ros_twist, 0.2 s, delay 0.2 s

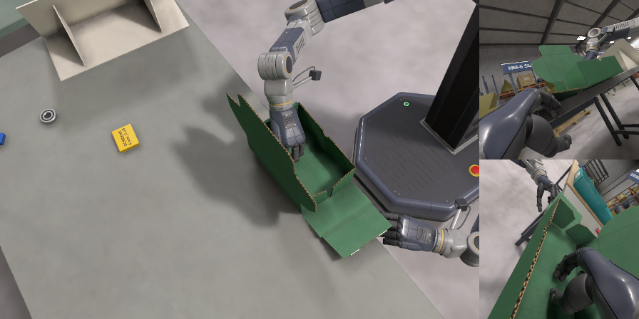R 602 -44 817, 18 -1 -98, 20 98 3, 17, tips 15 32 123, 23 63 124, 6 66 125, -10 41 65, -21 40 59. L 531 227 758, 48 -69 -54, -47 32 -82, 37, tips 15 -21 125, 24 -73 126, 6 -73 125, -10 -40 66, -21 -39 60. Base. Camera 978 465 1989, -20 -42 -88, -83 56 -8

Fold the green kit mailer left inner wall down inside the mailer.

right_twist: {linear: {x: 0.000, y: 0.000, z: 0.000}, angular: {x: 0.00, y: 0.00, z: 0.00}}
right_gripper: {position: 0.023}
right_thumb: {thumb_x: 0.000, thumb_y: 0.000, thumb_z: 0.000}
right_index: {index_x: 0.000, index_y: 0.000, index_z: 0.000}
right_middle: {middle_x: 0.000, middle_y: 0.000, middle_z: 0.000}
right_ring: {ring_x: 0.000, ring_y: 0.000, ring_z: 0.000}
right_little: {little_x: 0.000, little_y: 0.000, little_z: 0.000}
left_twist: {linear: {x: 0.023, y: -0.034, z: 0.168}, angular: {x: 0.32, y: -0.08, z: -0.46}}
left_gripper: {position: 0.037}
left_thumb: {thumb_x: 0.000, thumb_y: 0.000, thumb_z: 0.000}
left_index: {index_x: 0.000, index_y: 0.000, index_z: 0.000}
left_middle: {middle_x: 0.000, middle_y: 0.000, middle_z: 0.000}
left_ring: {ring_x: 0.000, ring_y: 0.000, ring_z: 0.000}
left_little: {little_x: 0.000, little_y: 0.000, little_z: 0.000}
cmd_vel: {linear: {x: 0.000, y: 0.000}, angular: {z: 0.00}}
